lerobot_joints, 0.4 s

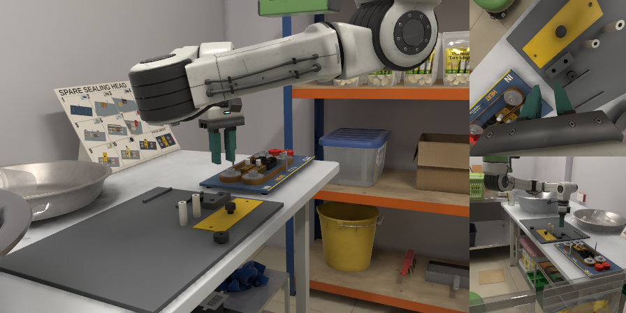R joints -43 79 87 114 -81 -97 -41, 709 -96 111, 0 0 -100, 49 87 0, 28. Torso joints 316. Base. Camera 206 779 348, 46 -86 -23, -88 -47 -4
{"j1.pos": -43.0, "j2.pos": 79.1, "j3.pos": 86.7, "j4.pos": 114.0, "j5.pos": -81.1, "j6.pos": -97.1, "j7.pos": -40.9, "grip.pos": 29, "t1.pos": 316.1, "forward.pos": 0.0, "left.pos": 0.0, "turn_left.pos": 0.0}

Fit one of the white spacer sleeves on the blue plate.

{"j1.pos": -59.6, "j2.pos": 79.5, "j3.pos": 87.5, "j4.pos": 116.0, "j5.pos": -81.5, "j6.pos": -96.8, "j7.pos": -26.5, "grip.pos": 29, "t1.pos": 316.2, "forward.pos": 0.0, "left.pos": 0.0, "turn_left.pos": 0.0}
